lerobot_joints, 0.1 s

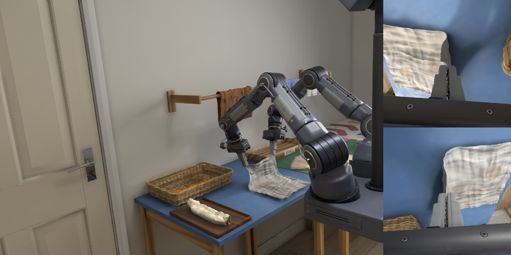R joints -16 55 -35 74 33 72 69, 543 -151 125, -17 41 -90, -99 -4 17, 2. L joints -28 58 -34 73 26 67 85, 541 67 127, -16 -26 -95, 99 -2 -16, 2. Torso joints 523. Base. Camera -476 1191 631, 76 -62 -20, -64 -76 -9
{"right_j1.pos": -16.2, "right_j2.pos": 54.6, "right_j3.pos": -34.6, "right_j4.pos": 73.8, "right_j5.pos": 32.6, "right_j6.pos": 71.6, "right_j7.pos": 68.8, "right_grip.pos": 2, "left_j1.pos": -28.4, "left_j2.pos": 57.8, "left_j3.pos": -33.9, "left_j4.pos": 73.5, "left_j5.pos": 26.5, "left_j6.pos": 66.9, "left_j7.pos": 84.8, "left_grip.pos": 2, "t1.pos": 523.4, "forward.pos": 0.0, "left.pos": 0.0, "turn_left.pos": 0.0}

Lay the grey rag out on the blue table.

{"right_j1.pos": -17.0, "right_j2.pos": 52.9, "right_j3.pos": -34.1, "right_j4.pos": 79.2, "right_j5.pos": 34.8, "right_j6.pos": 60.9, "right_j7.pos": 64.9, "right_grip.pos": 4, "left_j1.pos": -29.6, "left_j2.pos": 56.1, "left_j3.pos": -33.8, "left_j4.pos": 79.0, "left_j5.pos": 27.8, "left_j6.pos": 55.9, "left_j7.pos": 82.2, "left_grip.pos": 3, "t1.pos": 523.4, "forward.pos": 0.0, "left.pos": 0.1, "turn_left.pos": 0.0}
